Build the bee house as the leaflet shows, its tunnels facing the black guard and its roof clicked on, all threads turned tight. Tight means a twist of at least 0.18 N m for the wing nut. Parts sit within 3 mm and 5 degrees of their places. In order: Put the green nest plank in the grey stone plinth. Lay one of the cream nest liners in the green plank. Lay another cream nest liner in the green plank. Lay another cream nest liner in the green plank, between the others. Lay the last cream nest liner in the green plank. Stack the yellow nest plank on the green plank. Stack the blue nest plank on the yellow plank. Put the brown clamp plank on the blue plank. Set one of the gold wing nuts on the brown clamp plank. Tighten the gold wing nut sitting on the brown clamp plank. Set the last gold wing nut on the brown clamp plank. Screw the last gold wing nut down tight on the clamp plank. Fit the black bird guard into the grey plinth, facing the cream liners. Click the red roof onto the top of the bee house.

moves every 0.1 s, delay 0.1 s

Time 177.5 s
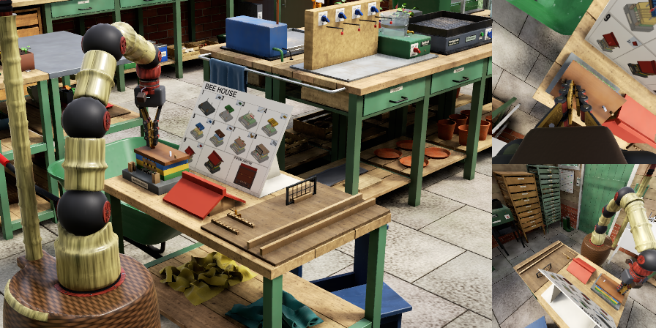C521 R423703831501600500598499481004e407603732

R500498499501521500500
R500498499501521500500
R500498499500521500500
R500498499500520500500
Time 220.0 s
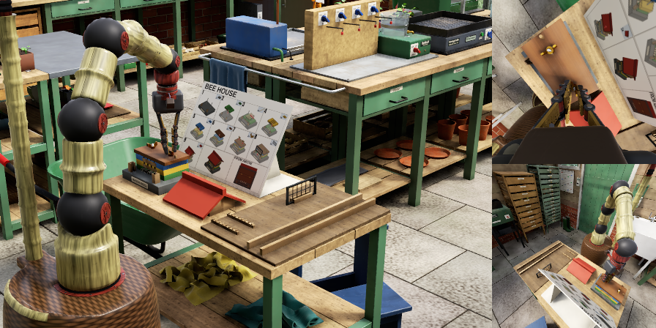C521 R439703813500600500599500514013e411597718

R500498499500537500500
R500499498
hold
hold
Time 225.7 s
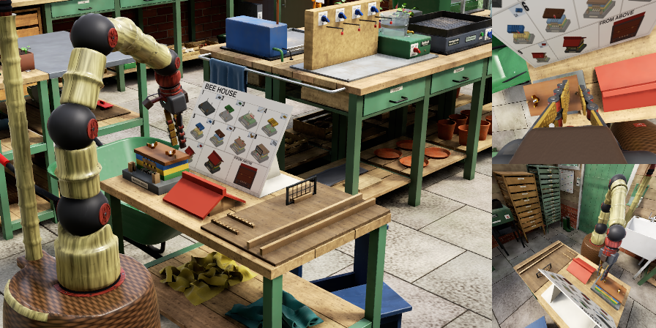C521 R449696808511595528554518418021e408591700

R554494474512498488500
R557497473509498487500
R559498474505499488500
R560500474501499489500
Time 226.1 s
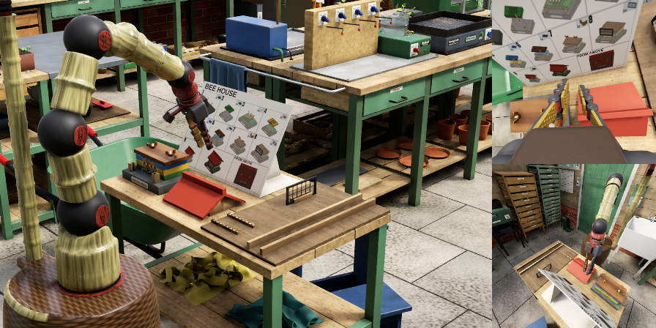C521 R471694799524587544559522423021e406590688

R561501475497499491500
R561502475495499493500
R561503476493499495500
R561504476491499497500
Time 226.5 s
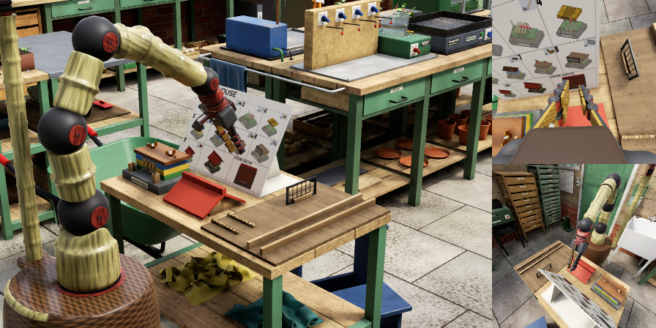C521 R495695790533585542563513423021e411591689

R561505477488499500500
R561507478487499504500
R560509479486499507500
R557511481486499510500
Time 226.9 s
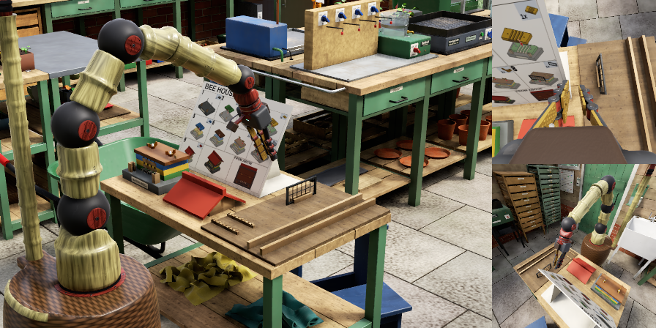C521 R520698782530591528564503424021e424594697

R549512483486498512500
R540514486487498513500
R529515490488499514500
R519515493489499513500
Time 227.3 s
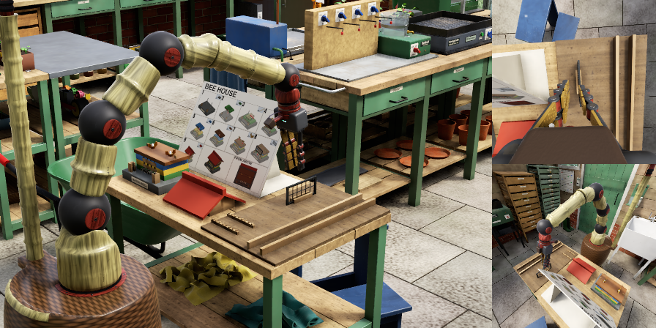C521 R539703776512599511567500425021e446604708

R510515495492499510500
R503513497495500505500
R498507498498500502500
hold
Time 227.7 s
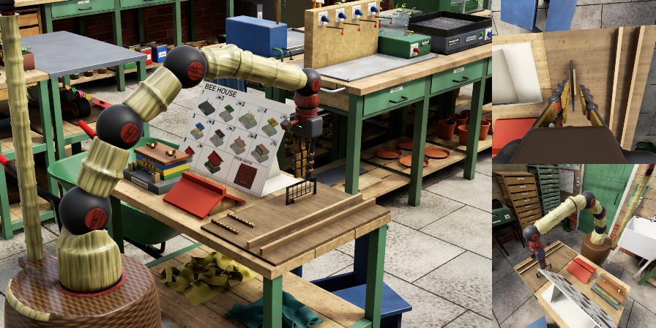C521 R543710775500600500567500426021e459614715

R499498500
hold
hold
hold
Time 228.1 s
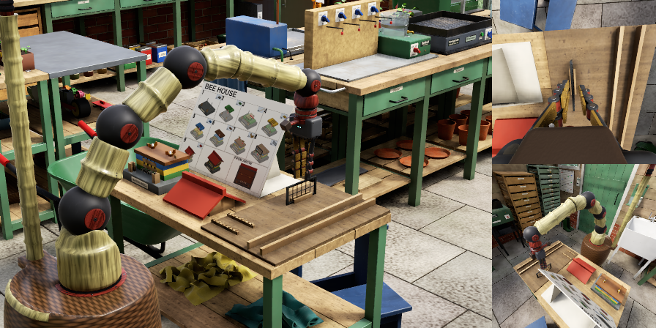C521 R543710775500600500567500426021e460615716

hold
hold
R499498500
hold
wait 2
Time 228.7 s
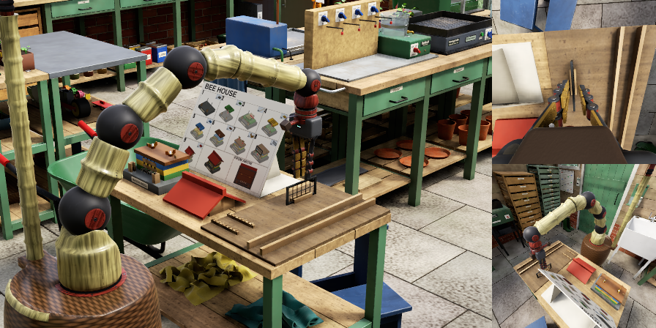C521 R543710775500600500567500426021e459615716

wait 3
R499504501
R499510503
R499514503
R500511501
R500506499
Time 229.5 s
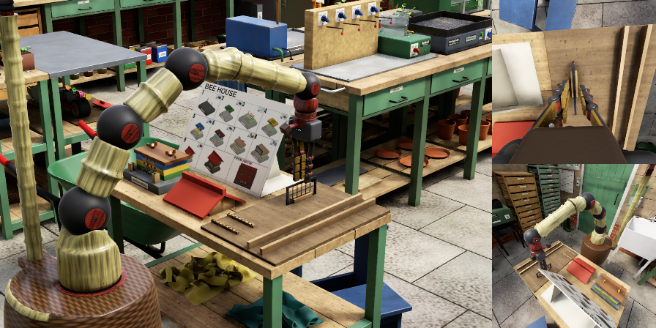C521 R543713776500600500567500426021e460616717

R499501498
hold
R499498499500501499479
hold
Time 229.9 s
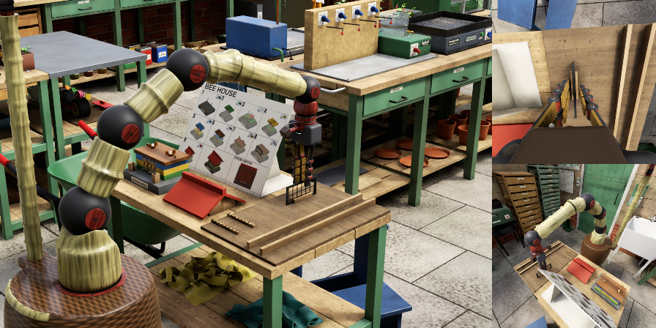C521 R543715776500600500567500426021e460616717

hold
hold
hold
hold
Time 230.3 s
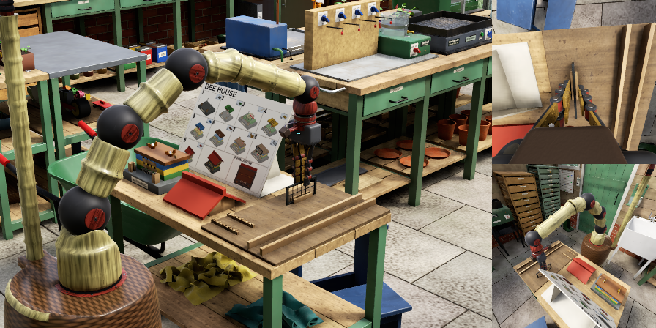C521 R543715776501600500566500425012e460616717

hold
hold
hold
hold
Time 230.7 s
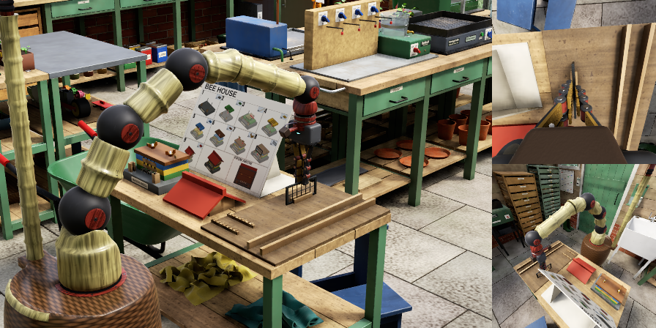C521 R543715776501600500566500425004e460616717

hold
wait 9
R498486498500498500500
R494474497500496500500
R479463493501491500500
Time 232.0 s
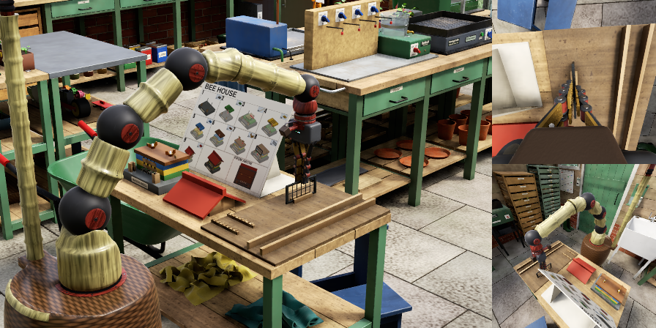C521 R543713776501600500568500426004e460616717

R461463489500486500500
R447467488500483500500
R440474490500481501500
R437481494499480501500
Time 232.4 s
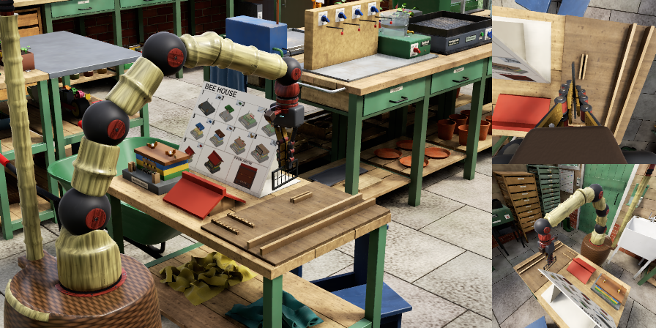C521 R527699772502600501580499441004e447605710

R436484496499479501500
R435486500499479501500
R435487503500478502500
R434489506500478502500
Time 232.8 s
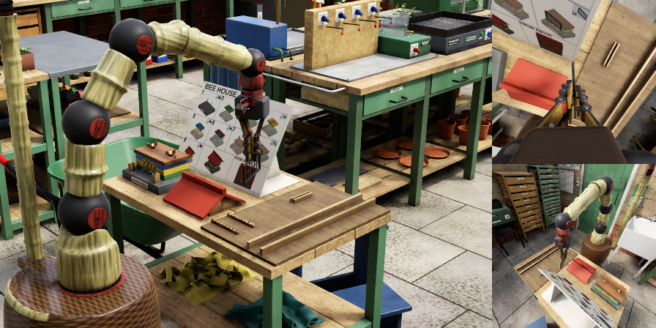C521 R501693771502600501594499466004e429595702

R435490509500478501500
R435491513500478501500
R436492516500477501500
R437494519500477502500
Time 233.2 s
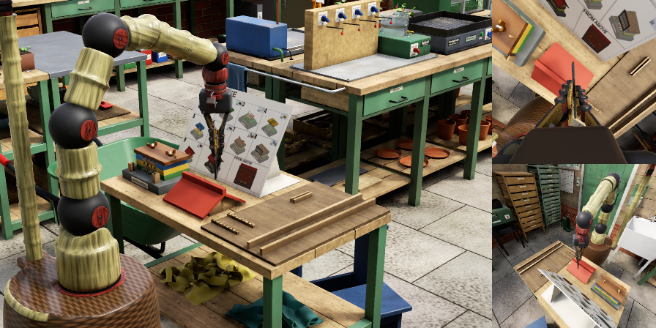C521 R475690775501600501600499496004e415590695

R439495522500477502500
R440496526500478501500
R441497530500478501500
R442498533500479501500
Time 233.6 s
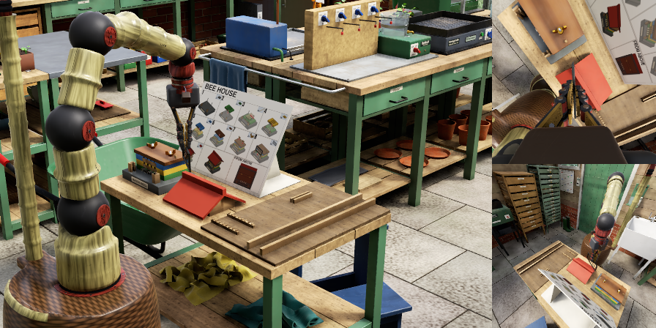C521 R451689784501600500596499527004e408589693

R444500536501479501500
R447502539501480501500
R450505540501480501500
R458512538500482501500
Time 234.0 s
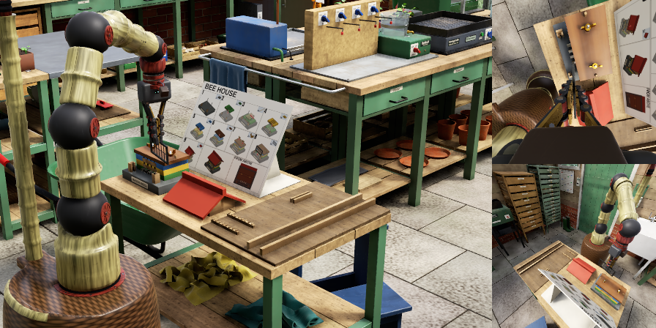C521 R428689799501600500585499553004e405590699

R468520532501484501500
R482523519501490501500
R493522506
R499512499
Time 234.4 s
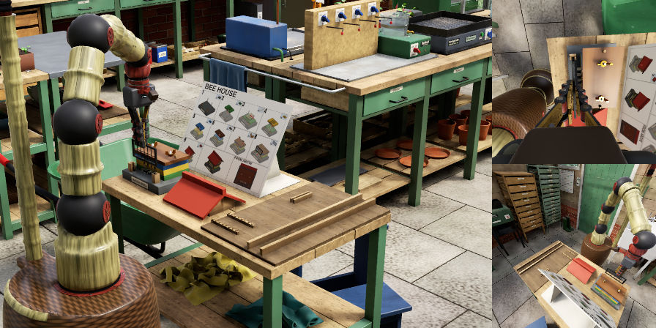C521 R417698810500600500574500568004e404593711

R500504498
hold
hold
hold
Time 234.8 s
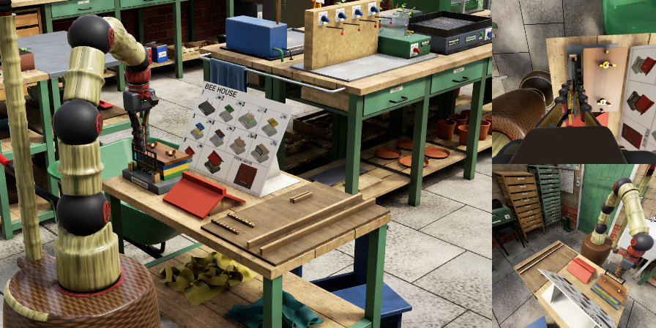C521 R417700810500600501574499568004e404594712

hold
hold
R500498498
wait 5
R500500498
R501502498
R501503498
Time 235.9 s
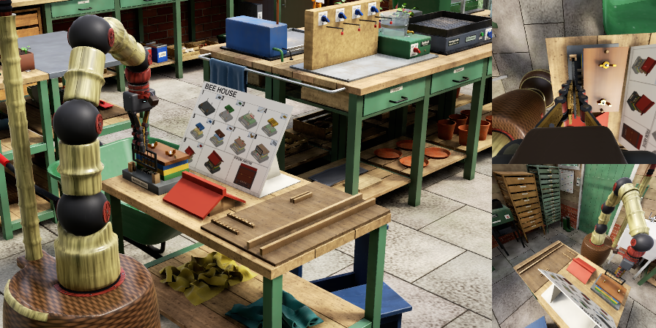C521 R417700810500600501574500568004e404594712

R500504499
R499504499
R499504498
R500503498
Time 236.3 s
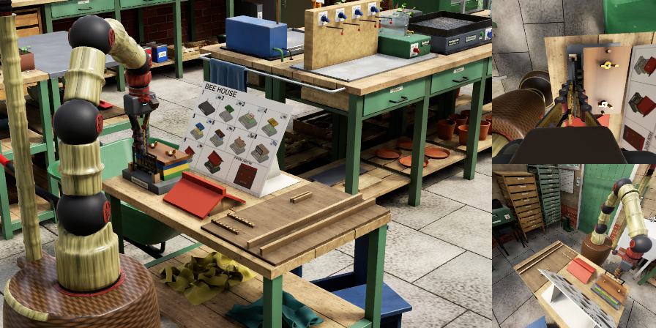C521 R417703810500600501574500568004e404595713

R500504498
R500507498
R500498498
hold
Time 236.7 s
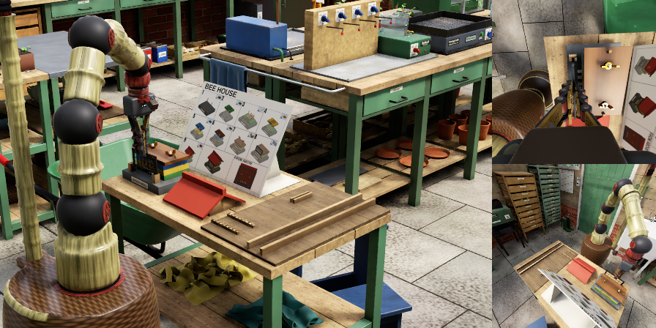C521 R417704810501600500574499568004e404595713

hold
R500498498
hold
hold
R500489499
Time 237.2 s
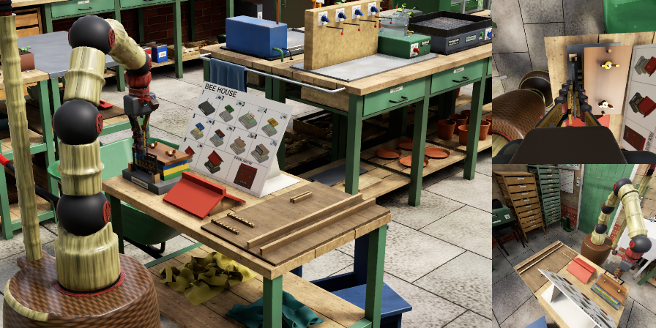C521 R417703809500600501574500568004e404595713

R500481499
R500479499
R500487498
R500499499
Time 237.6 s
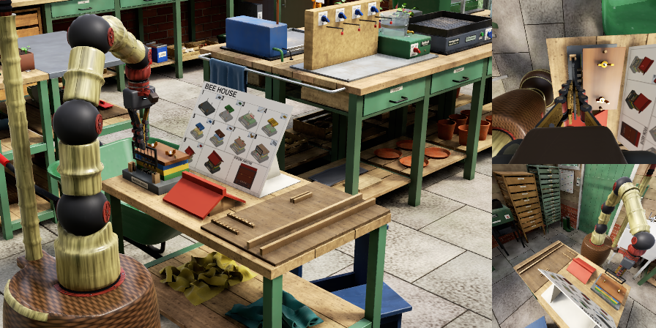C521 R417697809500600501574499568004e404594711

R500508499
R500508499
hold
hold
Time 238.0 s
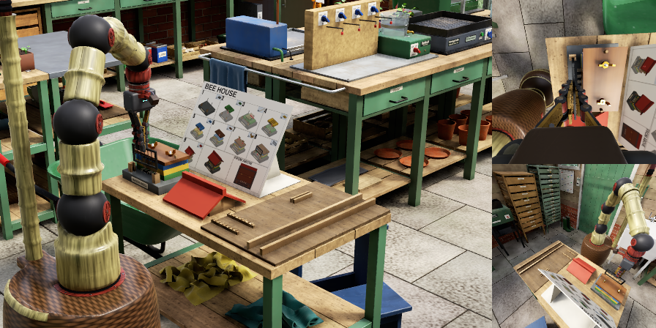C521 R417700810500600501574500568004e404594712

hold
hold
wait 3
R499500498
R499502498
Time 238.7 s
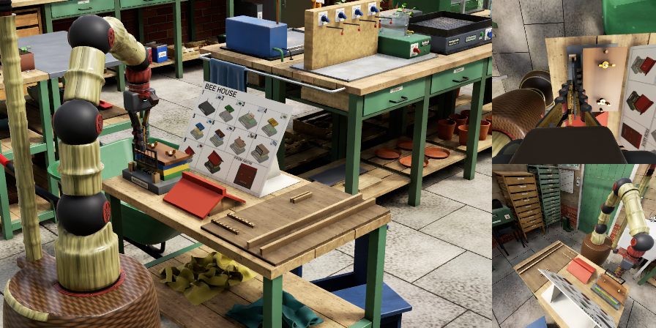C521 R417700810500600501574500568004e404594712

R499504499
R500504499
R500504499
R500504498500501500500
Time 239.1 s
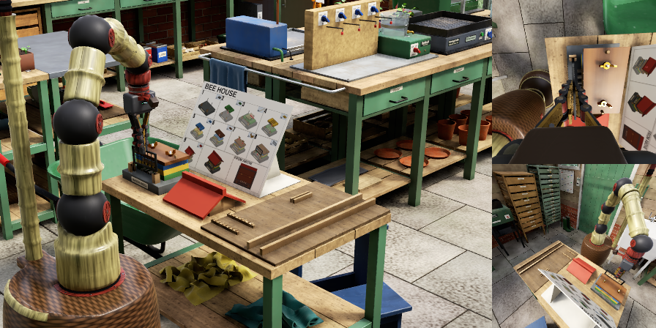C521 R417702810500600501574500568004e404595712

R499504498
R499504498
R500504499
R500504499
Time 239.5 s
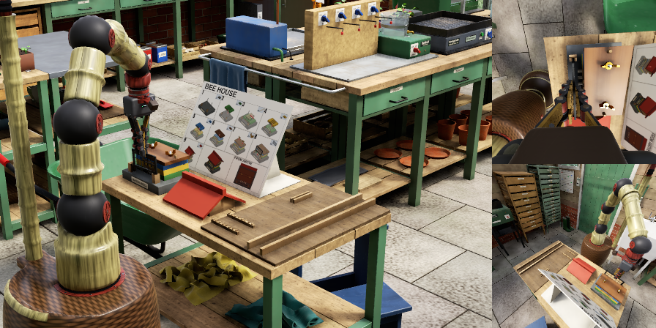C521 R417704810500600500574500567004e404595713

R500506499
R501508498
R501497498500500500500
hold
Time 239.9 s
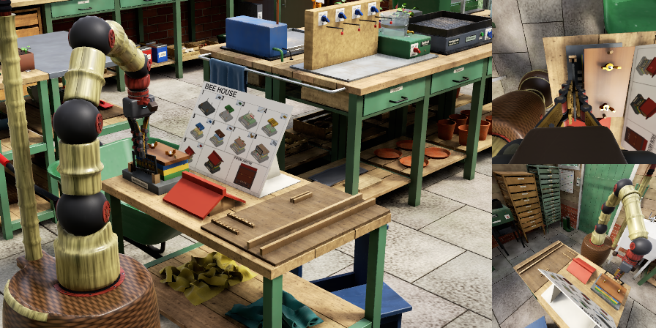C521 R417705810501600500574499567004e404595714

hold
hold
hold
hold
